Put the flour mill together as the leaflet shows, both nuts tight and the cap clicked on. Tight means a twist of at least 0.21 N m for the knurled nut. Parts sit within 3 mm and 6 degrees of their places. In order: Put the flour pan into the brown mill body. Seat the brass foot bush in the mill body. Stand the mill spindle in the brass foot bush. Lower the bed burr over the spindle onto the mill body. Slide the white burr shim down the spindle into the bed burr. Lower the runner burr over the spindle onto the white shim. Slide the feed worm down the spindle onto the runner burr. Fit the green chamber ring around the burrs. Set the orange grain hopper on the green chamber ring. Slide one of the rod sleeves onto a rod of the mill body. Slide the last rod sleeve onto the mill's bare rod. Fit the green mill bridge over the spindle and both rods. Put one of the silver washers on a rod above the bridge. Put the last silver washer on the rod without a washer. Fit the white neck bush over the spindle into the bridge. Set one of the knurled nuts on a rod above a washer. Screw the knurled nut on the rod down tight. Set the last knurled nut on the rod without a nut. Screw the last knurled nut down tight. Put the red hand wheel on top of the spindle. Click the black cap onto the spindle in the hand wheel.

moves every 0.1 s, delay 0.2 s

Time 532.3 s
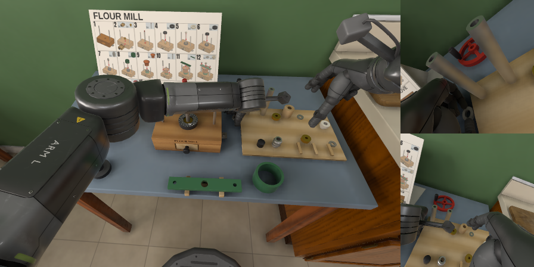C552 R562572327475597509532500595096t515488623i524606624m506607625r490540566l478539559e630530252 L529624362496600500508500400009t518470606i518437608m507456570r490460562l479460556e458560311 E504545

hold
Lm500500497r500499498l500499498
hold
hold
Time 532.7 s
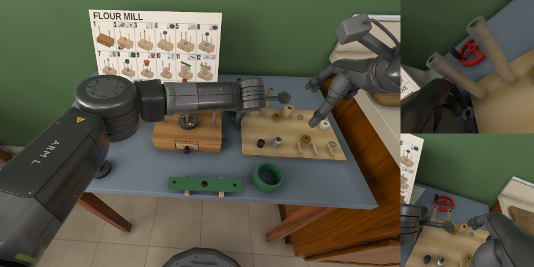C552 R562572327475597508532500595096t515488623i524606624m506607625r490540566l478539559e629530252 L529624362496600500508500400008t518470607i518437608m507456567r490460559l479460554e458560311 E504545

Lm500499499r499499499
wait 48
L499498499
L499497499
L499494499e499503500
L499492499e497505499
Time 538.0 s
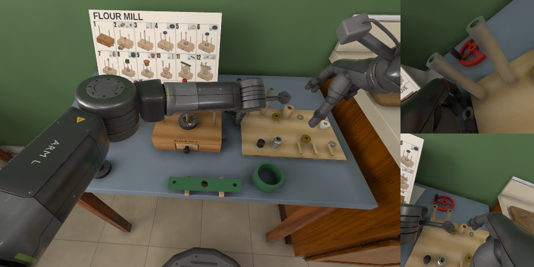C552 R562572327475597508532500595096t515488623i524606624m506607625r490540566l478539559e629530252 L529623362496600500508500400009t518470607i518437608m507455564r490458558l478459553e458560311 E504545

L499490499e498505499
L499490500
L499490500
L499490500
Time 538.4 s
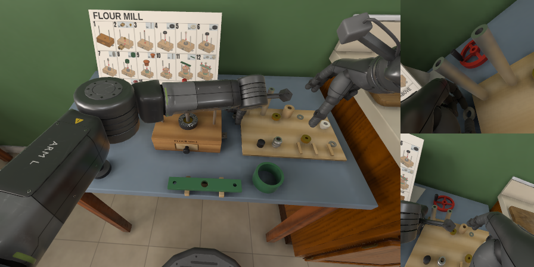C552 R562572327475597509532500595096t515488623i524606624m506607625r490540566l478539559e629530251 L529621362496600500508500400009t518470607i518438608m507455564r490458558l478459552e457562311 E504545

L499490499
L499490499
L499491499
L499493499
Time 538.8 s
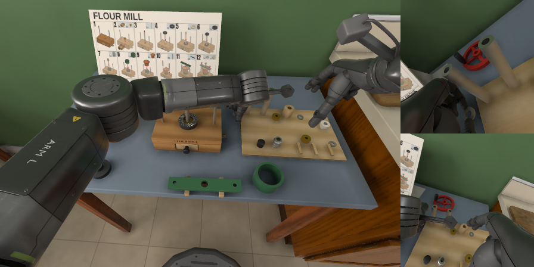C552 R562572327475597508532500595096t515488623i524606624m506607625r490540566l478539559e629530251 L529617362496600500508500400009t518470607i518438608m507455564r490458558l478459553e457560311 E504545

hold
hold
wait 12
Li501505497r500499499
hold
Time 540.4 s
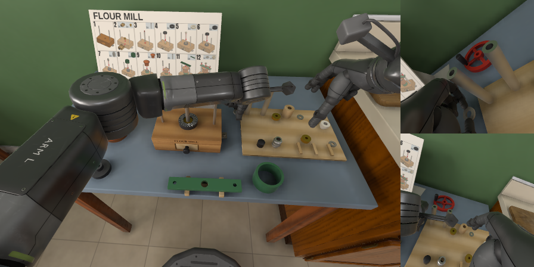C552 R562572327475597508532500595096t515488623i524606624m506607625r490540566l478539559e629530251 L529616362496600500508500400009t518470607i518438608m507455564r490458558l478459553e457559311 E504545

hold
hold
hold
hold
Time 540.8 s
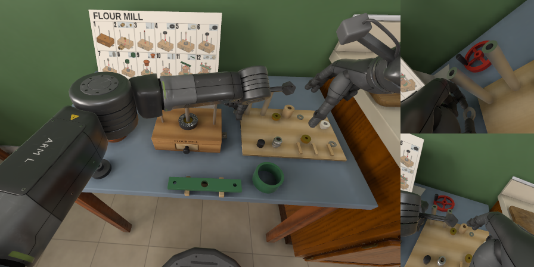C552 R562572327475597508532500595096t515488623i524606624m506607625r490540566l478539559e629530251 L529616362496600500508500400009t518470607i519438608m507455564r490458557l478459552e457559311 E504545

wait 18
L499498499
L499495499
L499490499
L498483500
L496477501500499500500
L491473504500496500500
L486472507500492499500
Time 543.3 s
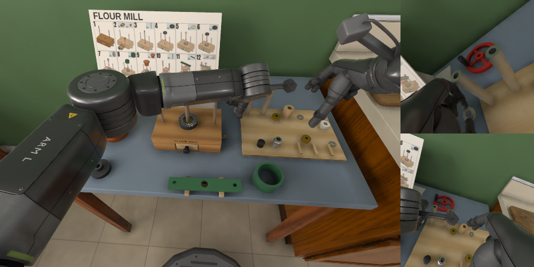C552 R562572327475597508532500595096t515488623i524606624m506607625r490540566l478539559e629530251 L528612362496600500508500400009t518470607i519438608m507455564r490458557l478459552e456556311 E504545

L481472510500489499500
L479472511500488499500
L477473511500487500500
L478473510500487500500
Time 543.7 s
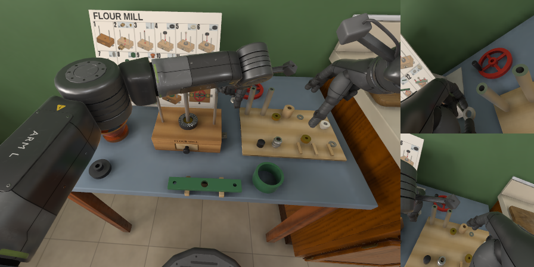C552 R562572327475597508532500595096t515488623i524606624m506607625r490540566l478539559e629530251 L524603364497600499517500401009t518470607i519438608m507455564r490458557l478459552e455552312 E504545

L478474507500487500500
L478474504500488500500
L478475500501488500500
L479476496501488499500
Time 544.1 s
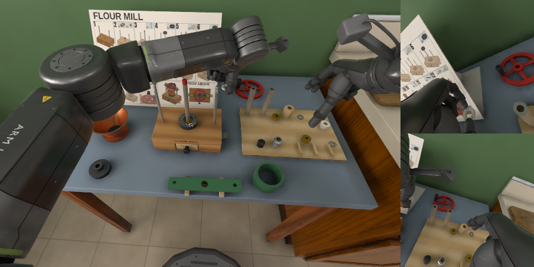C552 R562572327475597508532500595096t515488623i524606624m506607625r490540566l478539559e630530251 L517594368498600499533500405009t518470607i519438608m507455564r490458557l478459552e453547312 E504545

L480476491500487499500
L480477488500487500500
L480478484500487500500e491486499
L480479480500487500500e488478497
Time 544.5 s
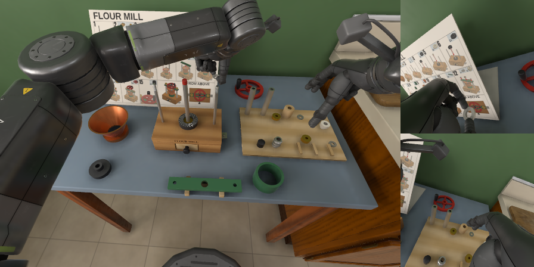C552 R562572327475597508532500595096t515488623i524606624m506607625r490540566l478539559e630530251 L508584367499600499549500413009t518470607i519438608m507455564r490458557l478459552e448541312 E504545

L480479477500487500500e488470495
L481479475500488500500e488467493
L481480475500488500500e488465491
L481480475500487500500e488464488
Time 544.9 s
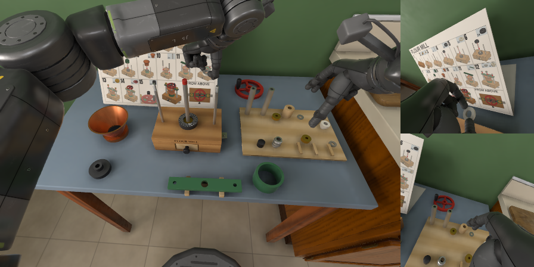C552 R562572327475597508532500595096t515488623i524606624m506607625r490540566l478539559e630530251 L501576360499600500563500422009t518470607i519438608m507455564r490458557l478459552e443532310 E504545

L481481475500487500500t501497498i500504499e491464487
L481480475500487500500e492464485
L482481476499489500500e492468485
L484484479499490499500e493473486
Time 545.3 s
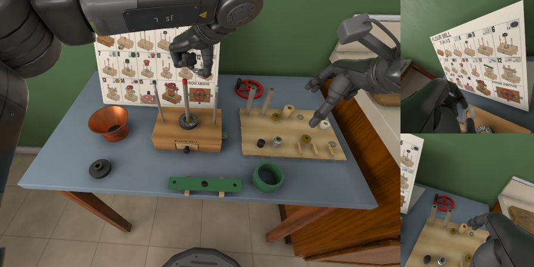C552 R562572327475597508532500595096t515488623i524606624m506607625r490540566l478539559e630530251 L495570351500600500575501434009t518470607i518438608m507455564r490458557l478459552e439518306 E504545

L488492485499493499500e496483491
L492500490500495500500e499489494
L496506495e502494497
L498506498e504494497
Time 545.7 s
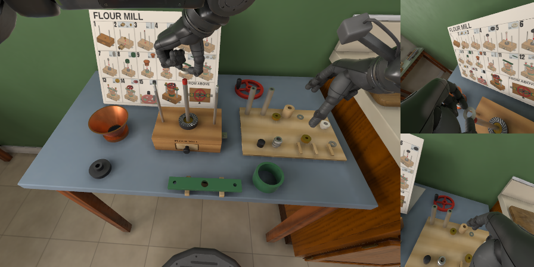C552 R562572327475597509532500595096t515488623i524606624m506607625r490540566l478539559e630530252 L490565344500600500582500443009t519470607i518438608m507455564r490458557l478459552e437510302 E504545

L499505499
hold
hold
hold
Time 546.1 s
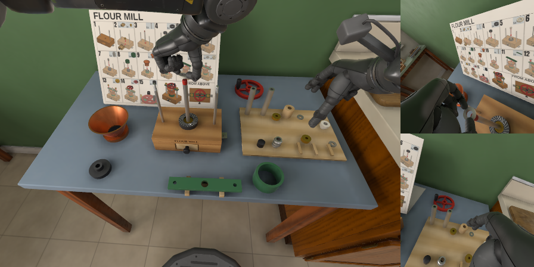C552 R562572327475597508532500595096t515488623i524606624m506607625r490540566l478539559e630530251 L489567343500600500583500444009t519470607i518438608m507455564r490458557l478459552e437509301 E504545

hold
Lt499498498i501505497
hold
hold
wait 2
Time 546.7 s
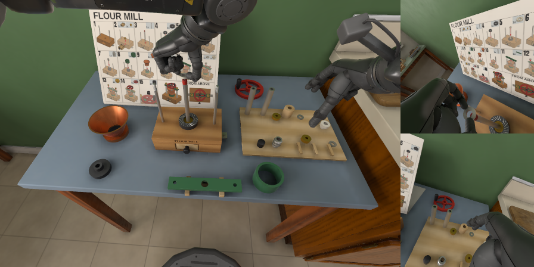C552 R562572327475597508532500595096t515488623i524606624m506607625r490540566l478539559e630530251 L489567343500600500583500444009t518470607i518438608m507455564r490458557l478459552e437509301 E504545

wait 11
L499499498504500497500
L499500497510500493500
L498501496514500491500
L498502497514500491500
L499502498510500493500t498498499
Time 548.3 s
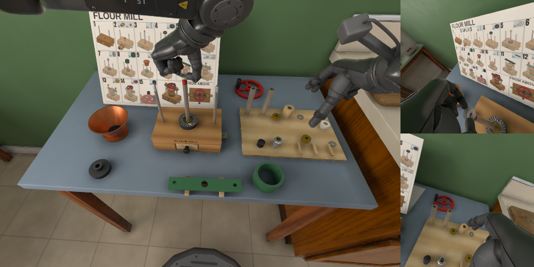C552 R562572327475597508532500595096t515488623i524606624m506607625r490540566l478539559e630530251 L489568343505600508583500444009t518470607i518438608m507455564r490458557l478459552e435509300 E504545

L500503499
L499504499502500499500
L499505499
L499505499
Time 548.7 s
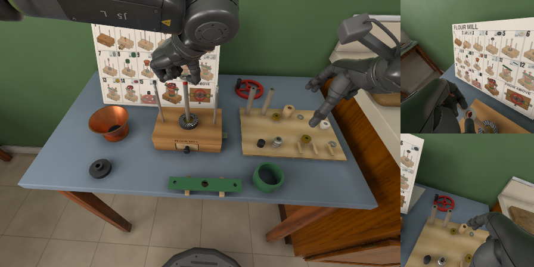C552 R562572327475597508532500595096t515488623i524606624m506607625r490540566l478539559e630530252 L490569343512597519583500444009t517470607i518438608m507455564r490458557l478459552e430508299 E504545

L499505499
L499505499
L499505499
L499505499
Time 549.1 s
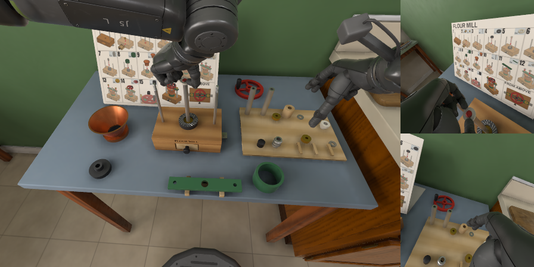C552 R562572327475597508532500595096t515488623i524606624m506607625r490540566l478539559e630530251 L490571343512597519583501444009t517470607i518438608m507455564r490458557l478459552e430510300 E504545

L499505499
L499503499
hold
hold
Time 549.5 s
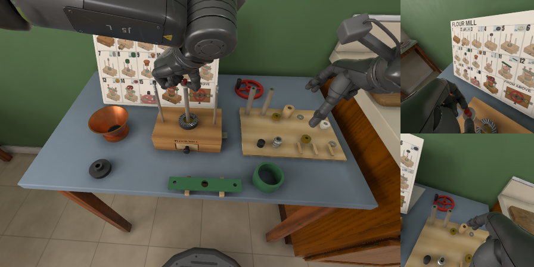C552 R562572327475597508532500595096t515488623i524606624m506607625r490540566l478539559e630530251 L490574343512597519583501444009t517470607i518438608m507455564r490458557l478459552e430511301 E504545

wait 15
Lt500497498i500504499
hold
hold
hold
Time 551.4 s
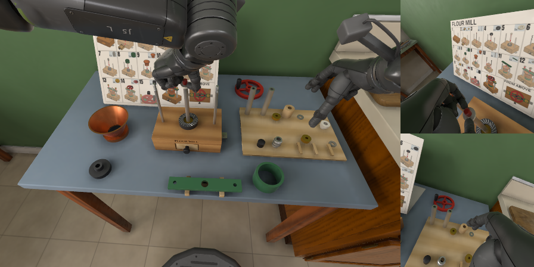C552 R562572327475597508532500595096t515488623i524606624m506607625r490540566l478539559e630530251 L490574343512597519583501444009t517470607i518438608m507455564r490458557l478459552e430511301 E504545

L498506499502500498500
L498512498505500497500
L498518498506500495500
L499519498507500495500
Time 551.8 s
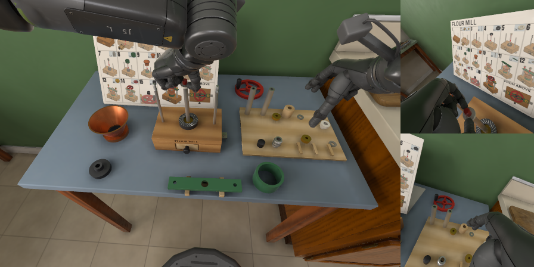C552 R562572327475597509532500595096t515488623i524606624m506607625r490540566l478539559e630530252 L489575343513597521583501444009t517470607i518438608m507455564r490458557l478459552e429512301 E504545

L498521499506500495500
L499522499505500496500
L499522499503500497500
L499524499
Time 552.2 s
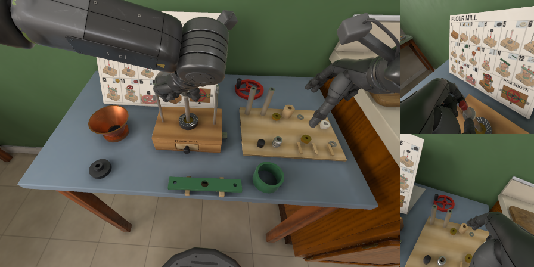C552 R562572327475597508532500595096t515488623i524606624m506607625r490540566l478539559e630530251 L490583343519594528583500444009t517470607i518438608m507455564r490458557l478459552e428515303 E504545

L499525499
L499525499
L499525499i501505497e507512506
L499524499e508510505
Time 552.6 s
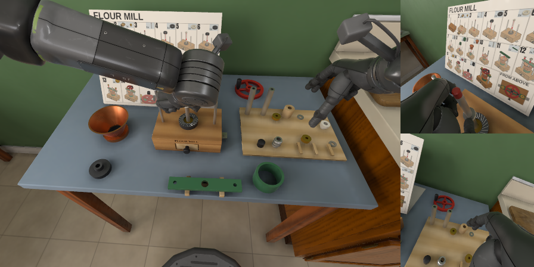C552 R562572327475597508532500595096t515488623i524606624m506607625r490540566l478539559e630530251 L490591343521593530583500444009t517470607i518438608m507455564r490458557l478459552e428519305 E504545

L499521499e507511505
L499518499e505512505
L498514499e503509504
L498511499
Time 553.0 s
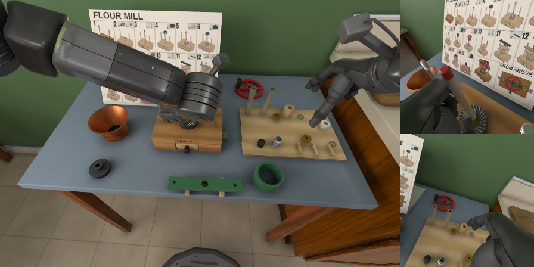C552 R562572327475597508532500595096t515488623i524606624m506607625r490540566l478539559e630530251 L490601343521593530583500444009t517470607i518438608m507455564r490458557l478459552e431524307 E504545

L499507499
hold
hold
hold
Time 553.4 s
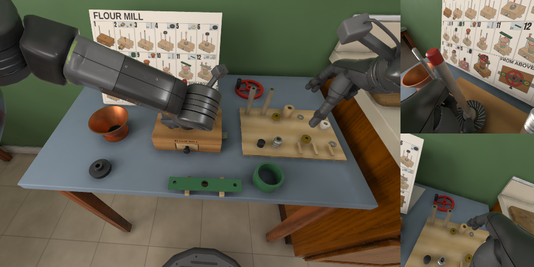C552 R562572327475597508532500595096t515488623i524606624m506607625r490540566l478539559e630530251 L490605343521593530583500444009t517470607i518438608m507455564r490458557l478459552e431526308 E504545

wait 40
Lt500498499i501504498
Lt500499499i500502499
Lt500501500i500499500
hold
Lt500502500i500498500
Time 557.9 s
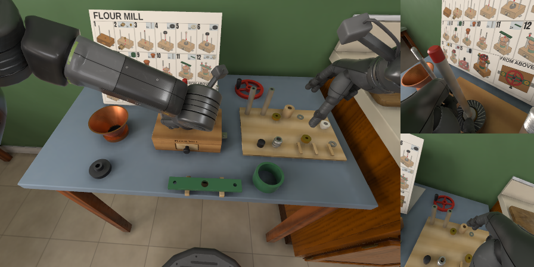C552 R562572327475597508532500595096t515488623i524606624m506607625r490540566l478539559e630530251 L490605343521593530583500444009t517470607i518437608m507455564r490458557l478459552e431526308 E504545

Lt499504500i499495500m500500502r500501501l500500501
Lt499506501i499494500r500500502
Lt499506501i499494500m500501505r500500502l500500503
Li500497500m500501505r500500502l501502505
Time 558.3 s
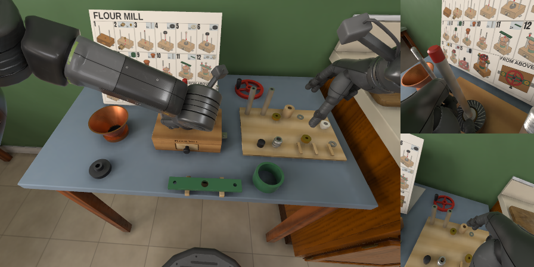C552 R562572327475597508532500595096t515488623i524606624m506607625r490540566l478539559e630530251 L490605343521593530583500444012t517472607i518435608m507455565r490458557l478459553e431526308 E504545

L499499499t500503499m500500505r500503504
Lm500500504r500502504
Lt500501499m500500503r500502503l500500502
Lt500499500r500500502
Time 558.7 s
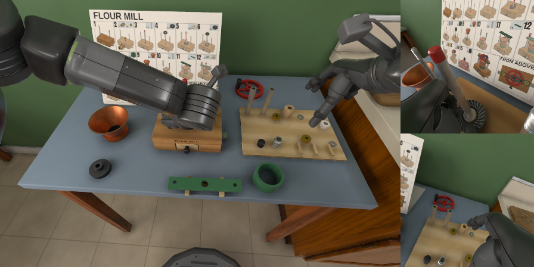C552 R562572327475597508532500595096t515488623i524606624m506607625r490540566l478539559e630530251 L490605343521593530583500444020t516478607i517430608m507456571r490459561l479461557e431526308 E504545

Lt500498500r500500502
hold
L499495498501499500500r500499501
L499489497r500499501
L499482490501496500500
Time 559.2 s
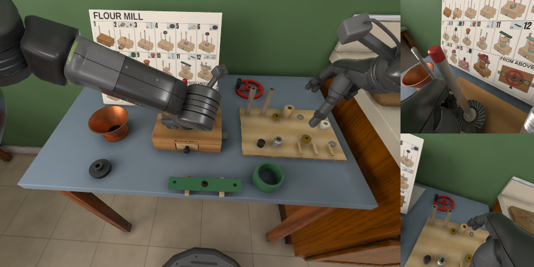C552 R562572327475597508532500595096t515488623i524606624m506607625r490540566l478539559e630530251 L490605343521593530583500444019t517477606i517430608m507456574r490460565l478461559e431526308 E504545

L497478481500492500500
L496479474500489500500
L494483473500489500500
L493489477500490500500
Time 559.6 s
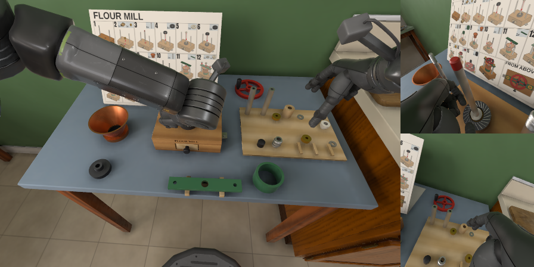C552 R562572327475597508532500595096t515488623i524606624m506607625r490540566l478539559e630530251 L489599339518593532587500450019t517477606i517430608m507456574r490460566l478461559e432523307 E504545

L494492483500492500500
L496496490500495500500
L498498495
hold
